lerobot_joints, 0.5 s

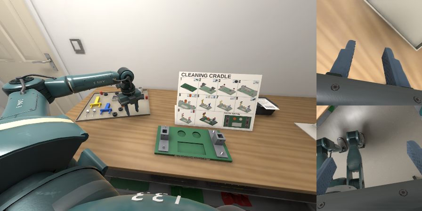R joints -4 124 31 112 131 -97 36, 329 -319 322, 0 0 -100, 0 -100 0, 110. L joints 89 80 -91 106 -90 88 -85, 401 420 80, 0 -1 -100, 94 -35 0, 43. Torso joints 324. Base. Head 34 37. Camera 102 48 466, 66 44 -60, 55 -83 0
{"right_j1.pos": -4.2, "right_j2.pos": 123.9, "right_j3.pos": 31.1, "right_j4.pos": 112.4, "right_j5.pos": 131.2, "right_j6.pos": -97.1, "right_j7.pos": 35.9, "right_grip.pos": 100, "left_j1.pos": 89.5, "left_j2.pos": 80.4, "left_j3.pos": -91.4, "left_j4.pos": 105.6, "left_j5.pos": -90.2, "left_j6.pos": 88.1, "left_j7.pos": -85.3, "left_grip.pos": 39, "t1.pos": 324.5, "forward.pos": 0.0, "left.pos": 0.0, "turn_left.pos": 0.0, "pan.pos": 33.5, "tilt.pos": 37.2}

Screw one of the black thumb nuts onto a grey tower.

{"right_j1.pos": -4.3, "right_j2.pos": 123.9, "right_j3.pos": 31.1, "right_j4.pos": 112.4, "right_j5.pos": 131.2, "right_j6.pos": -97.1, "right_j7.pos": 35.9, "right_grip.pos": 100, "left_j1.pos": 84.7, "left_j2.pos": 89.2, "left_j3.pos": -91.1, "left_j4.pos": 91.9, "left_j5.pos": -90.4, "left_j6.pos": 83.8, "left_j7.pos": -119.6, "left_grip.pos": 39, "t1.pos": 324.4, "forward.pos": 0.0, "left.pos": 0.0, "turn_left.pos": 0.0, "pan.pos": 33.4, "tilt.pos": 37.1}
